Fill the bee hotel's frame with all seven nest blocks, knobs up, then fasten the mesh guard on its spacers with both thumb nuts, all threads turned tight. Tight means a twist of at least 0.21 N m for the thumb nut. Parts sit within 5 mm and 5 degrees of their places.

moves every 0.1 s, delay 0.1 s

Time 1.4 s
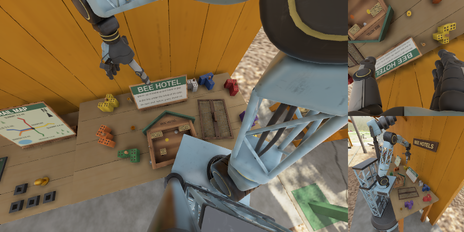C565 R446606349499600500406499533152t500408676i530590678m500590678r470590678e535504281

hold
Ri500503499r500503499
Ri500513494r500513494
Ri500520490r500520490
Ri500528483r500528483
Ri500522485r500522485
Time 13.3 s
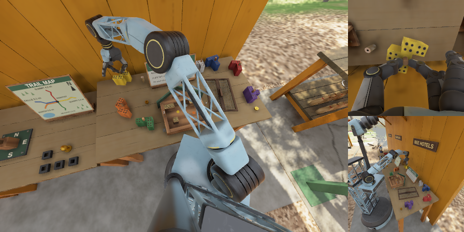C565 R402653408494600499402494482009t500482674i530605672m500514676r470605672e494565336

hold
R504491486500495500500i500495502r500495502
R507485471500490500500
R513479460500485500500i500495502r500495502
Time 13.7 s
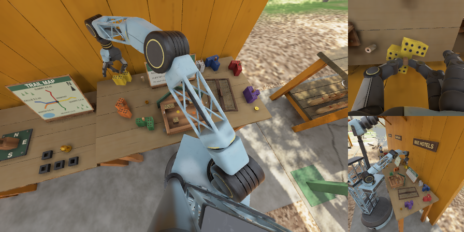C565 R403652406495600499402494480009t500481674i530600674m500514676r470600674e495563335

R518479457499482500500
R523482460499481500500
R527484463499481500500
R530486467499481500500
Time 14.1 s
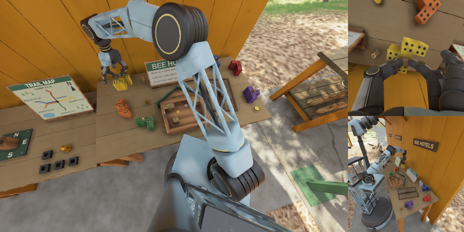C565 R411644387495600498412494453009t500482674i530595676m500514676r470595676e509541327

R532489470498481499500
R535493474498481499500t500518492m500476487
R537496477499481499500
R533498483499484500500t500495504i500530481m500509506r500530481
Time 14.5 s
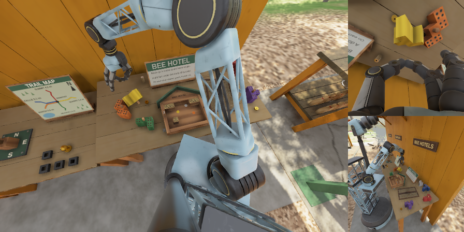C565 R425640375496600496428494431000t500488672i530595676m500505673r470595676e523529322

R517499491t500495503m500506504
Rt500505498i500519488m500492497r500519488
Rt500499501i500508493m500505502r500508493
Rt500500501
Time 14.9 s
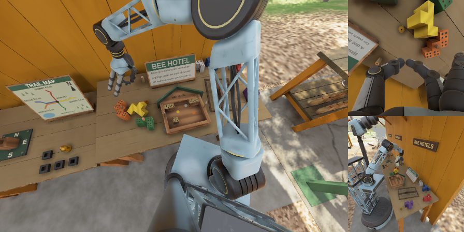C565 R431640372496600496436494423000t500485675i530622660m500508676r470622660e527527320

R501499500500500500500t500497502m500508503
Rt500495501i500503497m500508501r500503497
Rt500492500m500509500
Rt500489500m500511500
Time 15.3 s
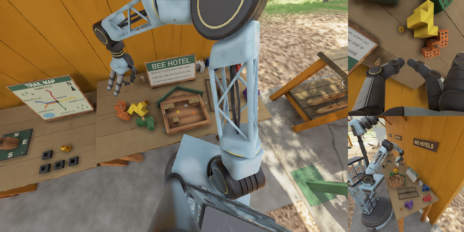C565 R431640372496600495436494423007t500484676i530622659m500514678r470622659e526527321

Rt500491500m500509500
hold
hold
hold
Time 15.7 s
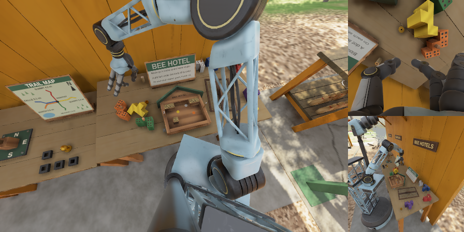C565 R431640372496600495436494423029t500473676i530622659m500525678r470622659e526527321

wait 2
R504503496497507498500t500497500m500502500
R507506492494514497500t500494500m500506500
R508507492492517497500t500491500m500509500
R509507492492517497500t500490500m500509500
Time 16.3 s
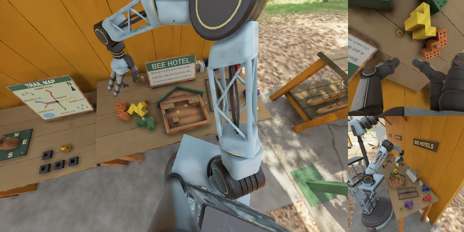C565 R432641370498600491428492431034t500470676i530622659m500528678r470622659e526528321

R510507492491517497500t500493500
R509507491491516498500
R510507492491516498500
R510507491491517499500m500501500
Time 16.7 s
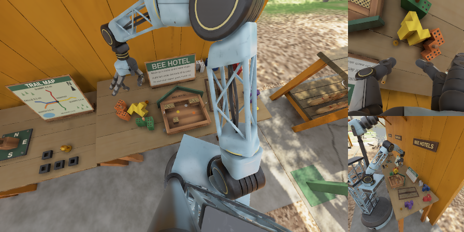C565 R436644366498598479413488452051t500462676i530622659m500536678r470622659e526529323

R509507491491517500500
R510507491491516500500
R510508491491516500500
R510508491491517501500
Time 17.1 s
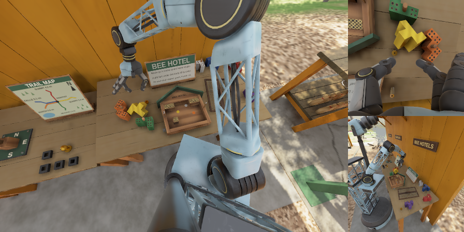C565 R440647362492594468404484476053t500461676i530622659m500537678r470622659e530530325

R510507491491517502500
R510507491492516503500
R510507491492516503500
R511507491492517504500
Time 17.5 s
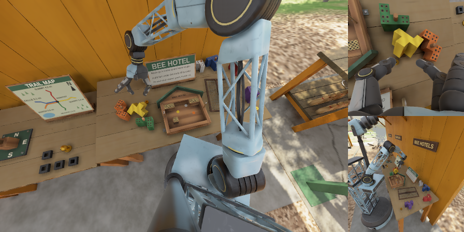C565 R444650358481590460402481503053t500461676i530622659m500537678r470622659e536529326

R511508491492517504500
R511508490492516505500
R510508490492516505500
R511509491493517505500
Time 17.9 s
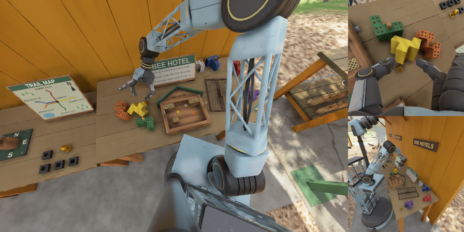C565 R448654354464582456408477532053t500461676i530622659m500537678r470622659e547528327

R510511491494516506500
R509511491495514506500
R506507494496509503500
R503502498
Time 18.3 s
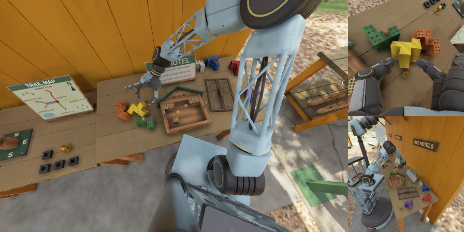C565 R452658350449575459420474553053t500461676i530622659m500537678r470622659e556528328

hold
hold
R496505498500500501500
R492511495
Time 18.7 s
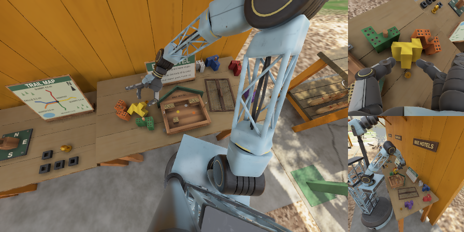C565 R452658350448575459420475555053t500461676i530622659m500537678r470622659e556528328

R491514495
R492514494501500500500t500502500i500503497m500498500r500503497
R492512495i500502498m500497499r500502498
R493509495t500507499i500500499m500489498r500500499
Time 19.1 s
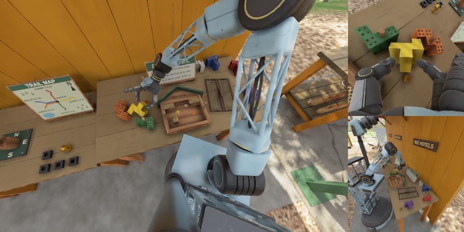C565 R448664348447575459420474555052t500462676i530622660m500536678r470622660e554532332

R496506496t500503500i500503497m500498500r500503497
R498504497t500504499m500496500
Rt500512498i500502498m500486497r500502498
Rt500501500i500505496m500501501r500505496
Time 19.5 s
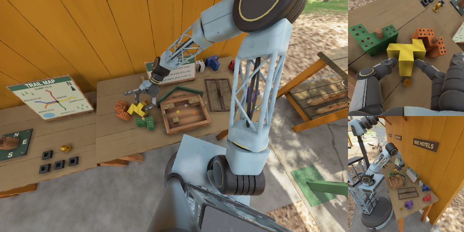C565 R447667347447575459420474555043t500465676i530620661m500531677r470620661e553533333

Rm500502501
Rt500502500m500496500
Rt500514496i500500499m500478493r500500499
Rt500524492i500495504m500465485r500495504
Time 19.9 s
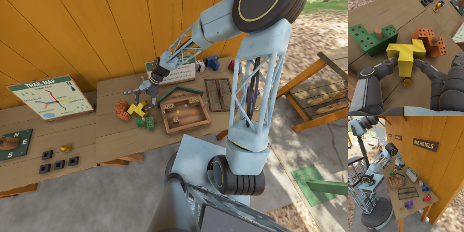C565 R446667347447575459420474555037t500468675i530622659m500528678r470622659e553533333

Rt500502500i500503498m500497500r500503498
Rt500511497i500503497m500483495r500503497
Rt500521493i500501499m500469487r500501499
Rt500525490i500495504m500464482r500495504
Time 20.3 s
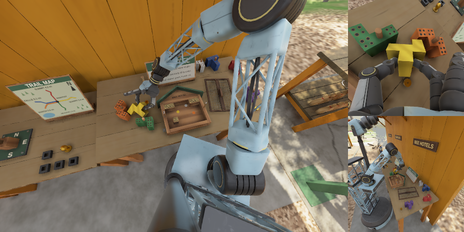C565 R447667347447575459420474555030t500471675i530619662m500524677r470619662e553533333

R500498500t500526490i500494504m500464483r500494504
R500489501t500524491i500495503m500466484r500495503
R501479503i500497502m500467485r500497502
R502472504t500523492i500501500r500501500e501485484
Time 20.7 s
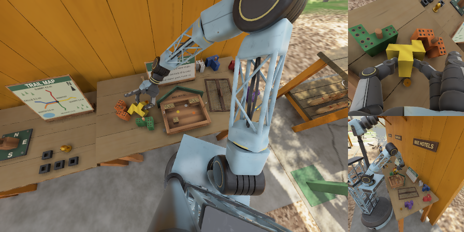C565 R447665347447575459420474555028t500472675i530608670m500523677r470608670e553532332

R502472504t500522492i500502498m500468486r500502498e501485483
R501481502e501491490
Ri500498501r500498501e500498497
Rt500521492i500494504m500469486r500494504
